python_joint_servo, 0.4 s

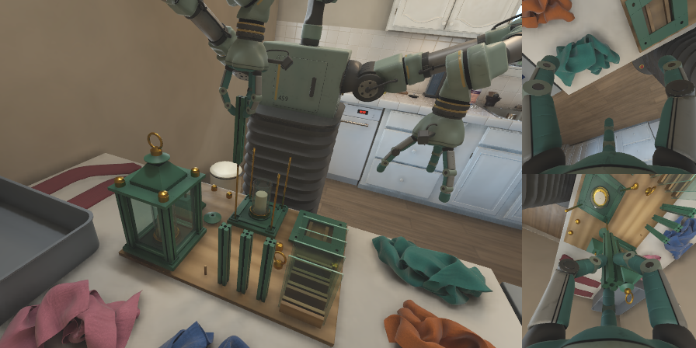R joints 127 21 -103 108 -91 99 -129, 418 -54 359, 6 -2 -100, 100 0 6, 14, tips 0 -11 145, 13 8 146, -16 9 146. L joints -17 118 15 129 -95 84 -71, 336 374 262, 0 0 -100, 0 -100 0, 142, tips 0 82 147, 71 -41 147, -71 -41 147. Torso joints 392. Base. Camera 963 186 530, -83 -27 -50, -36 93 9
right.servo_j([2.210, 0.364, -1.801, 1.879, -1.592, 1.725, -2.256])
right.gripper.move(0.014)
right.move_thumb(0.000, -0.011, 0.145)
right.move_index(0.013, 0.008, 0.146)
right.move_middle(-0.016, 0.009, 0.146)
left.servo_j([-0.288, 2.062, 0.268, 2.247, -1.650, 1.472, -1.241])
left.gripper.move(0.142)
left.move_thumb(0.000, 0.082, 0.147)
left.move_index(0.071, -0.041, 0.147)
left.move_middle(-0.071, -0.041, 0.147)
torso.move(0.392)
base.move(0.000, 0.000, 0.000)

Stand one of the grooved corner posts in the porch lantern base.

right.servo_j([2.192, 0.366, -1.804, 1.885, -1.597, 1.714, -2.238])
right.gripper.move(0.000)
right.move_thumb(-0.002, 0.000, 0.140)
right.move_index(-0.010, 0.001, 0.133)
right.move_middle(0.013, -0.001, 0.128)
